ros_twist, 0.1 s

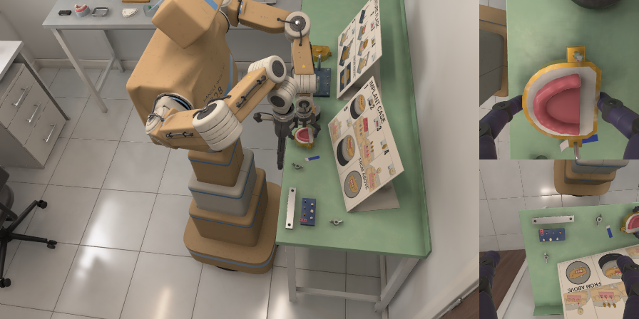R 359 -199 376, 0 0 -100, 0 100 0, 126, tips 0 -74 146, 0 74 147. L 366 100 36, 0 0 -100, 97 26 0, 73, tips 0 46 146, 0 -43 146. Base. Camera 528 -909 1384, -24 52 -82, 96 25 -12

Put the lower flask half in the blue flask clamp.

right_twist: {linear: {x: 0.000, y: 0.000, z: 0.000}, angular: {x: 0.00, y: 0.00, z: 0.00}}
right_gripper: {position: 0.126}
right_thumb: {thumb_x: 0.000, thumb_y: 0.000, thumb_z: 0.000}
right_index: {index_x: 0.000, index_y: 0.000, index_z: 0.000}
left_twist: {linear: {x: 0.002, y: 0.014, z: 0.244}, angular: {x: 0.00, y: 0.00, z: 0.00}}
left_gripper: {position: 0.058}
left_thumb: {thumb_x: 0.000, thumb_y: 0.000, thumb_z: 0.000}
left_index: {index_x: 0.000, index_y: 0.000, index_z: 0.000}
cmd_vel: {linear: {x: 0.000, y: 0.000}, angular: {z: 0.00}}
